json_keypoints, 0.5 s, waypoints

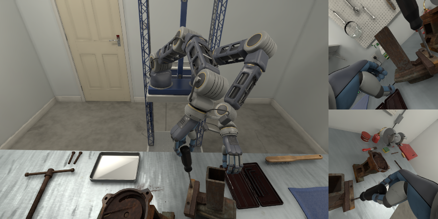R 871 -35 257, 7 18 -98, 36 -92 -14, 14, tips 13 21 104, 13 58 105, 5 38 53, -9 36 47. L 837 134 131, 42 -7 -90, -90 -9 -42, 30, tips 13 -18 105, 18 -61 105, 3 -60 105, -10 -61 102. Camera 1237 -97 667, -82 -1 -57, -2 100 0
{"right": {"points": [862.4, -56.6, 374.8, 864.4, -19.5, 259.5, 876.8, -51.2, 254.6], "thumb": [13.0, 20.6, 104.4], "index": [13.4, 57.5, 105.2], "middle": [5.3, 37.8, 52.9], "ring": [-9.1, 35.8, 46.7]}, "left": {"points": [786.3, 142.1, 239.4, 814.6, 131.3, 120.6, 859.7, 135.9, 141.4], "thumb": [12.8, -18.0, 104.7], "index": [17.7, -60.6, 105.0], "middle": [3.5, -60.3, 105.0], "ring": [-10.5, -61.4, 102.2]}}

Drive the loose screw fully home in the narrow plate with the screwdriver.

{"right": {"points": [862.2, -56.1, 385.7, 868.2, -25.8, 269.3, 871.6, -45.3, 266.1], "thumb": [16.7, 54.4, 89.5], "index": [19.0, 23.8, 88.3], "ring": [-9.1, 35.9, 46.6]}, "left": {"points": [786.5, 142.2, 239.7, 814.9, 131.4, 120.9, 859.9, 136.1, 141.7], "thumb": [12.7, -16.9, 104.7], "index": [17.6, -60.8, 105.6], "middle": [3.5, -60.8, 105.4], "ring": [-10.5, -61.6, 102.2]}}
